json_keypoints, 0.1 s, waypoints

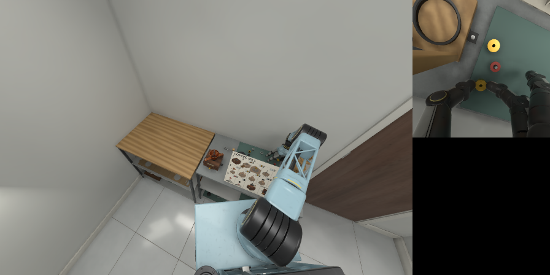R 642 -546 45, -8 5 -100, 19 98 4, 21, tips 0 -24 176, 30 101 174, 0 20 177, -30 101 174. Base. Camera 17 196 1186, 64 -5 -77, -8 -100 0
{"arm": {"points": [651.7, -552.8, 164.4, 638.3, -566.4, 44.2, 645.9, -526.3, 45.8], "thumb": [0.0, -24.0, 176.0], "index": [30.3, 101.0, 173.8], "middle": [0.0, 20.0, 177.2], "ring": [-30.3, 100.9, 174.0]}, "base": [0.0, 0.0, 0.000]}

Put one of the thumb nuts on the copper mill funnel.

{"arm": {"points": [664.1, -515.7, 211.0, 651.0, -521.0, 91.2, 655.7, -495.6, 92.3], "thumb": [0.0, -17.2, 173.3], "index": [30.3, 96.6, 175.4], "middle": [0.0, 14.4, 175.3], "ring": [-30.3, 98.9, 175.0]}, "base": [-0.1, 0.0, 0.000]}
